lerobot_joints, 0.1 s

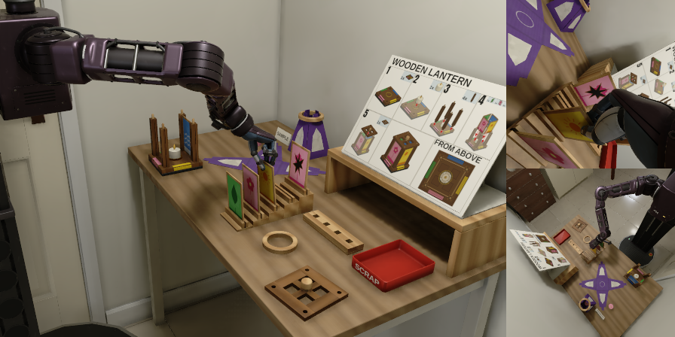R joints 93 44 -127 100 -144 62 -101, 548 -253 944, -1 -37 -93, 100 -4 1, 0, tips 13 32 104, 19 43 106, 4 42 104, -8 33 51, -17 32 46. Torso joints 758. Base. Camera -144 -1269 1512, 49 76 -42, 84 -54 1
{"j1.pos": 92.9, "j2.pos": 43.5, "j3.pos": -126.7, "j4.pos": 99.8, "j5.pos": -143.8, "j6.pos": 62.2, "j7.pos": -101.1, "grip.pos": 0, "thumb_x.pos": 12.7, "thumb_y.pos": 31.6, "thumb_z.pos": 103.8, "index_x.pos": 19.4, "index_y.pos": 42.7, "index_z.pos": 105.7, "middle_x.pos": 4.3, "middle_y.pos": 42.2, "middle_z.pos": 104.4, "ring_x.pos": -8.4, "ring_y.pos": 33.3, "ring_z.pos": 51.4, "little_x.pos": -17.0, "little_y.pos": 31.6, "little_z.pos": 46.2, "t1.pos": 758.3, "forward.pos": 0.0, "left.pos": 0.0, "turn_left.pos": 0.0}

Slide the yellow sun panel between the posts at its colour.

{"j1.pos": 94.3, "j2.pos": 44.0, "j3.pos": -126.5, "j4.pos": 101.0, "j5.pos": -142.6, "j6.pos": 63.1, "j7.pos": -101.9, "grip.pos": 0, "thumb_x.pos": 14.8, "thumb_y.pos": 47.9, "thumb_z.pos": 97.0, "index_x.pos": 17.4, "index_y.pos": 34.3, "index_z.pos": 102.4, "middle_x.pos": 4.3, "middle_y.pos": 35.3, "middle_z.pos": 100.6, "ring_x.pos": -8.6, "ring_y.pos": 33.6, "ring_z.pos": 51.3, "little_x.pos": -16.4, "little_y.pos": 31.5, "little_z.pos": 46.1, "t1.pos": 758.3, "forward.pos": 0.0, "left.pos": -0.1, "turn_left.pos": 0.0}
